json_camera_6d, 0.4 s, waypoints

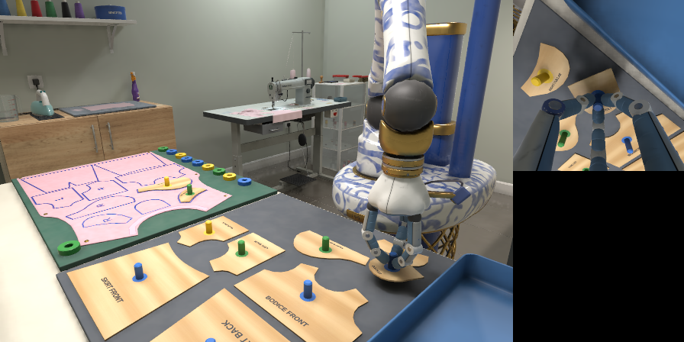R 229 143 592, 3 95 31, -67 25 -70, 9, tips 0 -14 146, 11 6 146, -10 6 146. Base. Camera 386, -3 -95 -32
{"arm": {"position": [0.229, 0.143, 0.592], "rotation": [0.742, 0.186, -0.644, -0.669, 0.246, -0.701], "gripper": 0.009, "thumb": [0.000, -0.014, 0.146], "index": [0.011, 0.006, 0.146], "middle": [-0.010, 0.006, 0.146]}, "base": [0.000, 0.000, 0.000]}

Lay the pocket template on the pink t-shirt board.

{"arm": {"position": [0.168, 0.104, 0.621], "rotation": [0.647, 0.221, -0.730, -0.762, 0.221, -0.608], "gripper": 0.000, "thumb": [0.000, -0.008, 0.143], "index": [0.004, 0.003, 0.142], "middle": [-0.003, 0.002, 0.143]}, "base": [0.000, 0.000, 0.000]}
